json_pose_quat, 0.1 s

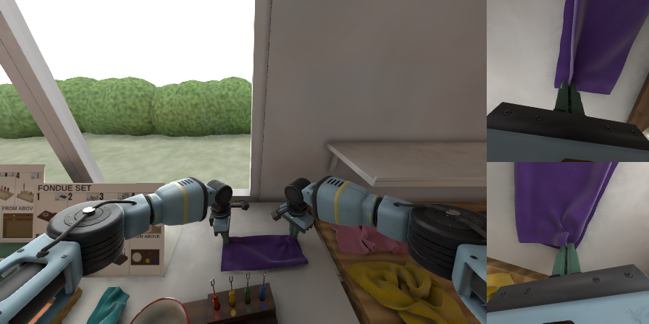R 607 -194 30, -5 -6 -100, 83 56 -7, 2. L 594 65 28, -9 -8 -99, -100 0 9, 3. Base. Head 0 29. Camera 193 0 576, 88 0 -48, 0 -100 0
{"right": {"position": [0.607, -0.194, 0.030], "rotation": [0.007, -0.469, -0.883, 0.035], "gripper": 0.002}, "left": {"position": [0.594, 0.065, 0.028], "rotation": [0.059, 0.706, -0.706, -0.003], "gripper": 0.003}, "base": [0.000, 0.000, 0.000], "head": [0.000, 0.500]}

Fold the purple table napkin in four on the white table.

{"right": {"position": [0.608, -0.194, 0.025], "rotation": [0.007, -0.465, -0.885, 0.035], "gripper": 0.000}, "left": {"position": [0.594, 0.065, 0.023], "rotation": [0.059, 0.706, -0.705, -0.003], "gripper": 0.006}, "head": [0.003, 0.500]}
